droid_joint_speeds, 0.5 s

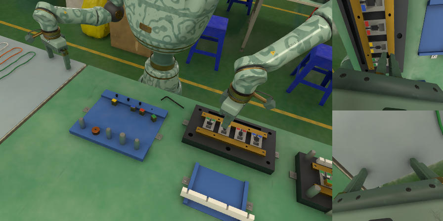R joints 5 -1 14 102 130 131 118, 359 -310 14, 0 0 -100, 0 -100 0, 110. L joints 41 93 -78 120 87 -65 141, 263 450 103, 0 0 -100, 100 -1 0, 8. Torso joints 431. Base. Camera 794 529 644, -59 -35 -73, -60 80 11

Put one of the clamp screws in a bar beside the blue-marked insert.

[0.00, 0.00, 0.00, 0.00, 0.00, 0.00, 0.00, 0.00, -0.07, 0.13, -0.05, -0.39, 0.29, 0.31, -0.16, 1.00, 0.000, 0.000, 0.000, 0.000]
